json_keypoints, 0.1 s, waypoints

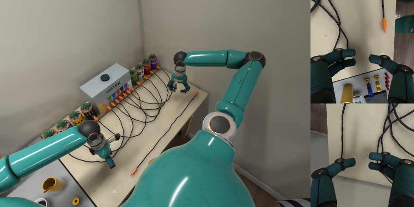R 414 -403 99, -4 -3 -100, 90 44 -5, 25, tips 0 -22 129, 12 21 130, -12 20 130. L 336 120 99, -14 2 -99, -98 12 14, 26, tips 0 22 130, 12 -21 131, -12 -21 130. Base. Camera 49 84 786, 46 -38 -81, -65 -76 -2
{"right": {"points": [419.0, -399.0, 218.5, 393.7, -412.6, 99.8, 434.3, -392.7, 97.5], "thumb": [0.0, -21.8, 129.4], "index": [11.5, 20.9, 130.5], "middle": [-11.5, 20.2, 130.4]}, "left": {"points": [352.5, 117.4, 217.9, 313.6, 123.2, 102.2, 358.6, 117.6, 95.9], "thumb": [0.0, 22.1, 129.6], "index": [11.5, -20.9, 130.6], "middle": [-11.5, -20.6, 130.5]}, "base": [0.0, 0.0, 0.000]}

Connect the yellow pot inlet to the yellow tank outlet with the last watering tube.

{"right": {"points": [397.4, -450.3, 217.6, 372.1, -458.7, 98.4, 415.0, -444.7, 96.9], "thumb": [0.0, -22.5, 129.0], "index": [11.5, 21.4, 130.7], "middle": [-11.5, 20.1, 130.5]}, "left": {"points": [330.2, 100.1, 216.6, 288.6, 99.9, 101.7, 334.1, 100.6, 94.4], "thumb": [0.0, 22.0, 129.7], "index": [11.5, -21.4, 130.8], "middle": [-11.5, -20.3, 130.4]}, "base": [-0.5, 0.4, 0.000]}
